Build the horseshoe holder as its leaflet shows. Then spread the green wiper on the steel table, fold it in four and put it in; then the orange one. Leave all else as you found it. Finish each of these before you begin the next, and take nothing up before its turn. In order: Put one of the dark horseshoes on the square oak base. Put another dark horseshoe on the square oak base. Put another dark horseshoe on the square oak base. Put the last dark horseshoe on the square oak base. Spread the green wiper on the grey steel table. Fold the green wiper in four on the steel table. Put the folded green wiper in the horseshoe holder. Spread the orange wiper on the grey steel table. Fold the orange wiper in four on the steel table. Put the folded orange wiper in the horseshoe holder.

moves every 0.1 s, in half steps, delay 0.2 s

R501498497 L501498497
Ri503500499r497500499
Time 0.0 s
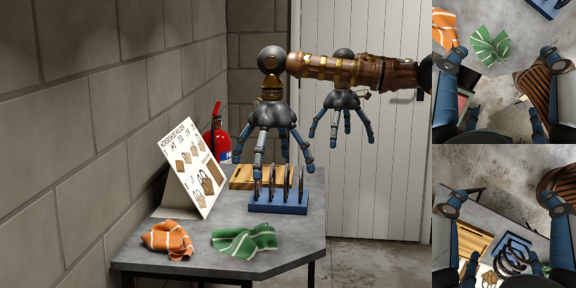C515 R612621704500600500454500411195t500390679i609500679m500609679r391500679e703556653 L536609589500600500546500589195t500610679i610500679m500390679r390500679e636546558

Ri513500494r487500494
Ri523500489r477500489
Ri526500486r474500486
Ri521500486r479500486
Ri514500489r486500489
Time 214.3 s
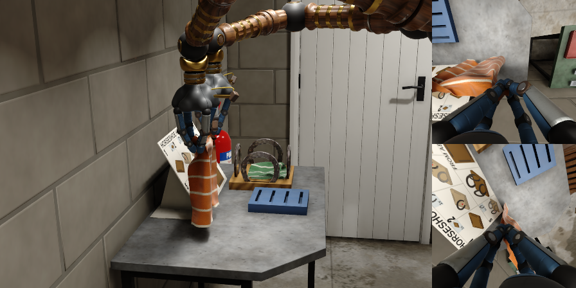C515 R495598651499600500510500401003t500493682i509504683m500516679r487500681e573512720 L484597598501600504551503414008t500511682i508499683m499484683r487500682e524479511

hold
hold
hold
hold
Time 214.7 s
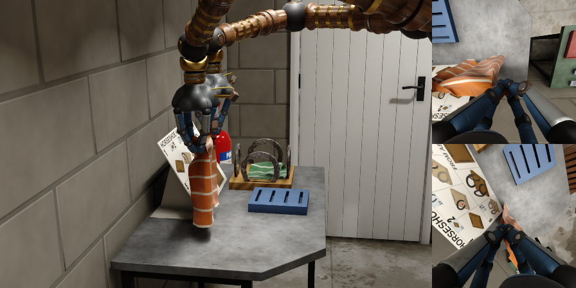C515 R495598651499600500510500401003t500493682i509504683m500516679r487500681e573512720 L484597598501600504551503414008t500511682i508499683m499484683r487500682e524479511

hold
hold
hold
hold
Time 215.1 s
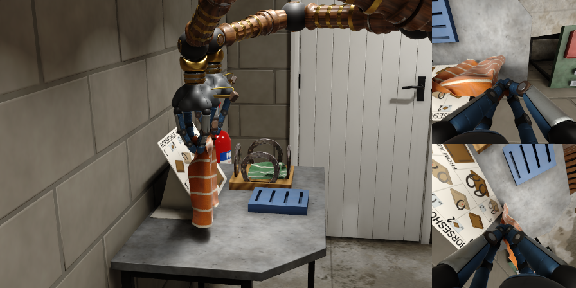C515 R495598651499600500510500401003t500493682i509504683m500516679r487500681e573512720 L484597598501600504551503414008t500511682i508499683m499484683r487500682e524479511

hold
hold
R502500499498500501500 L501500497494494502500e492520507
R500502500 L501500497491488503500e489530510
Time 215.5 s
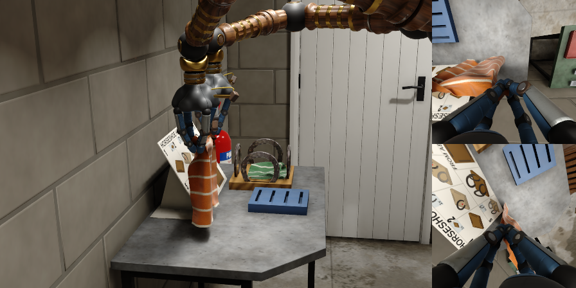C515 R495598651499600500510500401003t500493682i509504683m500516679r487500681e573512720 L484597598501600504551503414008t500511682i508499683m499484683r487500682e524479511

R501502502498500501500 L500502500487480505500e487534519
R501502502498500501500 L500504500484474503500e488530532
R501502502496500501500 L499504498482472504500
R501504502 L499504498483472506500
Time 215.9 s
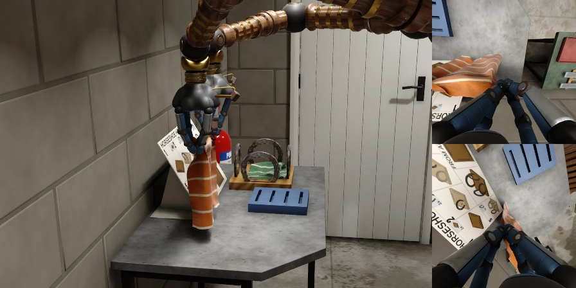C515 R495598651499600499510499401003t500493682i509504683m500516679r487500681e573513721 L484598598499600496560498420008t500511682i508499683m499484683r487500682e523483512

R501504502498500501500 L499504498483472506500
R501502502498500501500 L499504498482472504500e491526547
R501502502498500501500 L499504498480472505500e489540542
R500504500498500501500 L499506498480472505500
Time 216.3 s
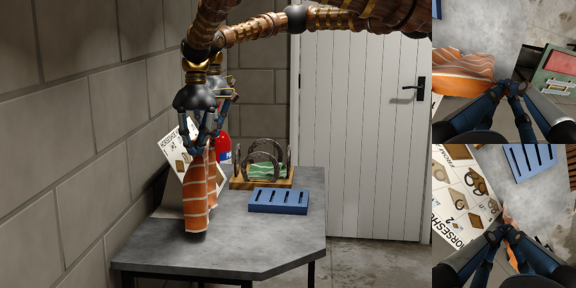C515 R495599651499600497511497401003t500493682i509504683m500516679r487500681e574514722 L483599597498598483576490436007t500511682i508499683m499484683r487500682e522483521

R500504500496500501500 L499506496483472506500
R501502502 L499504498483474506500
R503502501498500501500 L499502498487480505500
R502502499498500501500 L501500497491484503500
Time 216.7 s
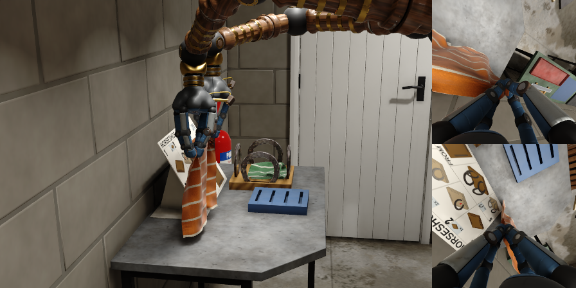C515 R494601652498600494511495401003t500493682i509504683m500516679r487500681e575516723 L482601596500595469589486456007t500511682i508499683m499484683r487500682e521489530

L501500496494492502500
R501498497
hold
hold
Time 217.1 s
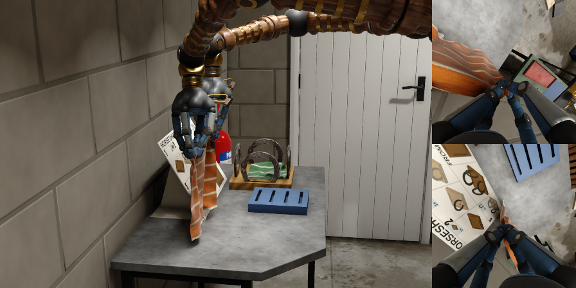C515 R494601652498600493511493401003t500493682i509504683m500516679r487500681e576517723 L482601596501593463593485466007t500511682i508499683m499484683r487500682e521490536

L503498497
hold
R502498495 L502498495
hold
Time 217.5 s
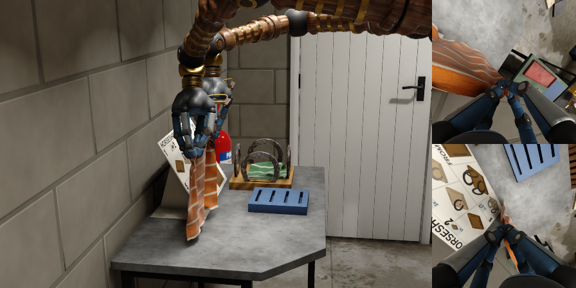C515 R494601652498600493511494401003t500493682i509504683m500516679r487500681e576517723 L482601596501593463593485465007t500511682i508499683m499484683r487500682e521490536

hold
hold
hold
hold
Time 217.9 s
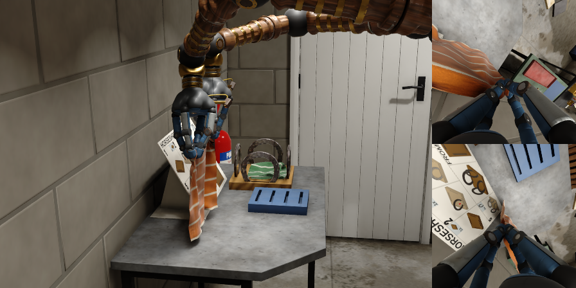C515 R494601652498600493511494401003t500493682i509504683m500516679r487500681e575517723 L482601596501593463593485465007t500511682i508499683m499484683r487500682e521490535

hold
hold
hold
hold
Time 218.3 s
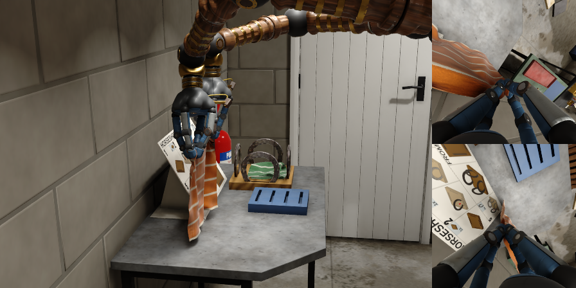C515 R494601652498600493511494401003t500493682i509504683m500516679r487500681e575517723 L482601596501593463593485465007t500511682i508499683m499484683r487500682e521490535

hold
hold
hold
hold
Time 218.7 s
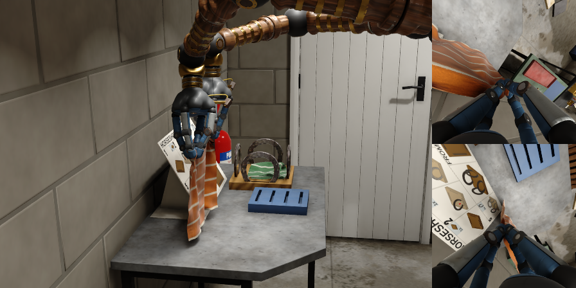C515 R494601652498600493511494401003t500493682i509504683m500516679r487500681e575517723 L482601596501593463593485465007t500511682i508499683m499484683r487500682e521490535

hold
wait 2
R513510495 L515510495e499506504
R528522490 L530524490501504502500e499504498
R549530488499498498500 L551532487502510506500e500498487
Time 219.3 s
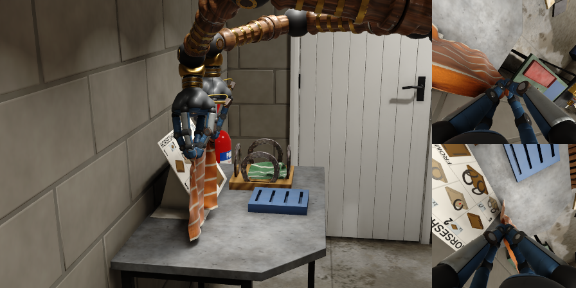C515 R494601652498600493511494401003t500493682i509504683m500516679r487500681e575517723 L482601596501593463593485465007t500511682i508499683m499484683r487500682e521490535

R566532484501496497500 L569534481503512509500e496508470
R581532479503494497500e515512512 L583530478506512511500e495516453
R589530476502492495500e512510511 L589530476508514512500e497508461
R587530477502492493500i483496492m500490495r515500492e511514509 L589532476508514512500e500498477
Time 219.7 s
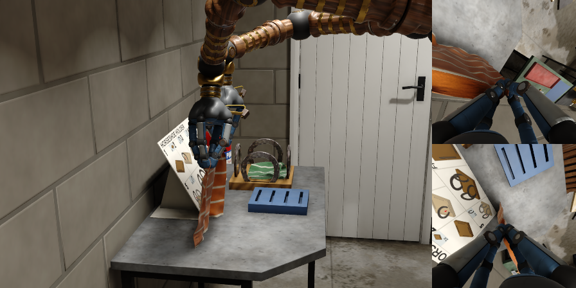C515 R506609649499600494513494401003t500493682i509504683m500516679r487500681e579520726 L494609593494593464590490458007t500511682i508499683m499484683r487500682e521489531

R583538478504492492500i484496492m500491495e506520504 L588538479508514510500e499502485
R580546479503490490500i483496492m500490495e501526497 L584544480508514510500e497514492
R576550480502488489500e498530494 L580552479508514510500e495524498
R574554481502488489500t500514493i481496491m500488494r517499491e495532491 L578556480508516510500e493532504
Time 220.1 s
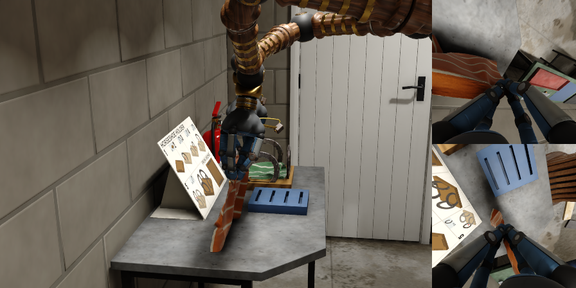C515 R525617645504600496519496402003t500493682i509504683m500516679r487501681e582522729 L513617589481594472586501448007t500511682i508499683m499484683r487500682e521489525

R571558480504490488500t500515492i479496489m500486492r519499489 L575558479508516512500e492542507
R563562481504488488500t500514493i481496491m500488494r517500491 L568562481510514511500e491552511
R556566483504486488500t500512494i484496492m500490495r515500492 L559568482510514509500
R546572486507486489500i485496493m500491496r514500493 L552572484507516508500
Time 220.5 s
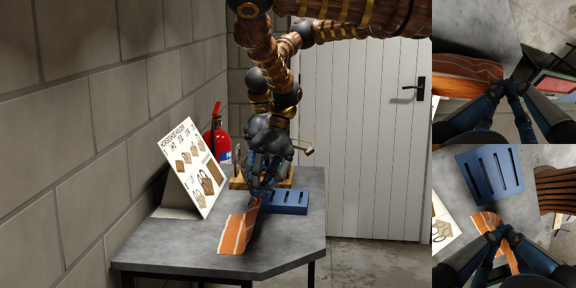C515 R541630641513599500527496404003t500494682i508504683m500516679r487500681e582528728 L529630585470593480578513439008t500511682i508499683m499484683r487500682e519495526

R542574486507488489500m500491495 L545574485507516508500
R533570486505488490500t500513493i482496491m500489494r516499491 L540570486509514508500
R530566490504488492500t500515493i480496490m500487493r518499490 L532566489509512508500e505614452
R523560492504490494500t500516492i478496489m500485492r520499489e482532472 L527562491508510506500e515630421
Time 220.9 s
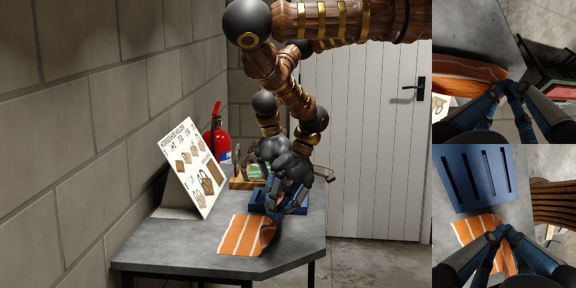C515 R551646638521598505536497407003t500493682i509504683m500516679r487501682e578538722 L540646582462592490570521431008t500511682i508500683m499484682r487500682e518511528

R516554492502490495500t500517491i476496487m500484490r522500487e484528472 L520558489508506506500e520614428
R514554491502490495500t500519490i474496486m500482490r523500486e487530473 L514554491506506504500e520580459
R515554495502492495500t500517491i477495488m500484491r521499487 L514552493506506504500
R509542497501494496500t500513494i483495492m500489495r516499492 L511542496505504502500e517550475
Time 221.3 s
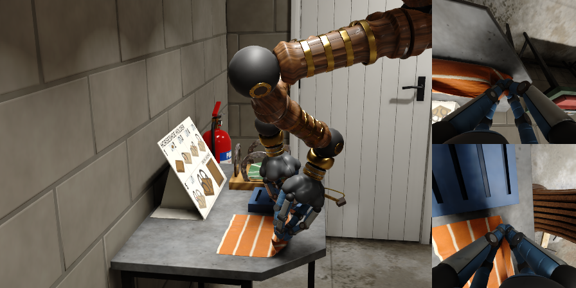C515 R556659637526596510544497410002t500494682i508505683m500516679r488501681e575545717 L545660581458591498564528429008t500511682i508500683m499484682r487500682e520536516

R508530499501494497500t500511495i485495493m500491496r514499493 L508530497503504503500e520550466
R504514499m500491495 L506514498e514532472
R503502497500500500500t500513494i483495492m500488494r516499491 Le505510490
Rt500514493i481495490m500487493r518499490 L502500499
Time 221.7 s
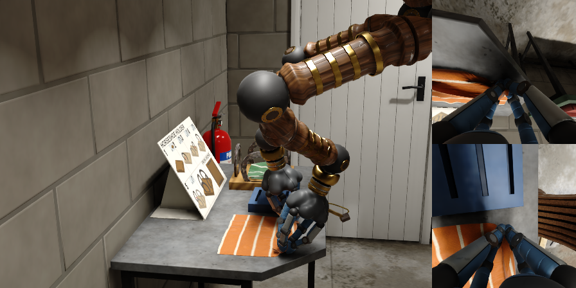C515 R557668636528595512548497412003t500494682i508505683m500516679r488501681e574551712 L546668580456590501561531427008t500511682i508500683m499484682r488500682e524549510

Rt500516492i479495489m500485492r519499489 Lt500486493i482500491m501520490r518500491
Rt500517491i476495487m500483490r521499487 Lt500489494i486500493m501516492r514500493
Rt500518490i474495486m500482489r523499486 Lt500488493i484500492m501518491r515500492
Rt500519490i473495485m500481489r524499485 Lt500486493i482500491m501520490r517500491
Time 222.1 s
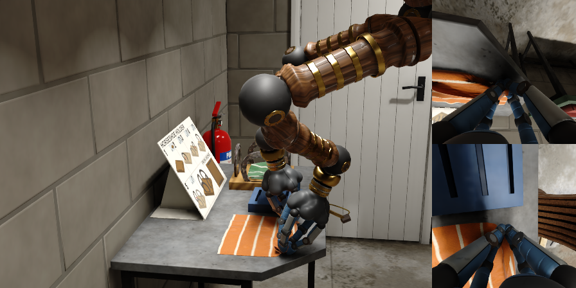C515 R558668636528595512548497412003t500494682i509505683m500516679r488501681e573551712 L547668580456590502561531427008t500511682i508500683m499484683r487500682e525550509

Lt500485492i481500490m501521489r519500490
Lt500484491i479500489m501523487r520500488
Lt500483490i477500488m501524486r522500487
Li476500487m501525486
hold
R498492501500502500500 L496490501500498500500r522500487
R492474503499504503500 L488474502497496499500
